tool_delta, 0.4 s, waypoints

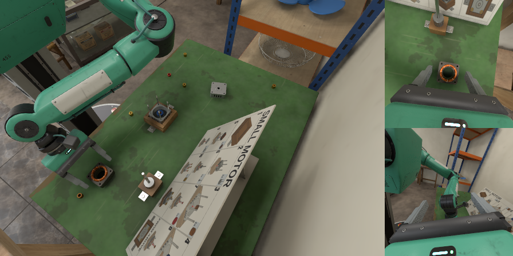R -469 288 142, 65 7 75, 70 -42 -57, 110. L -279 563 183, 41 88 -24, -51 0 -86, 83. Base. Camera 617, 0 87 50, 100 0 0

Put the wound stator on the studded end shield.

R500500500 L485501526499499499500 B500500500
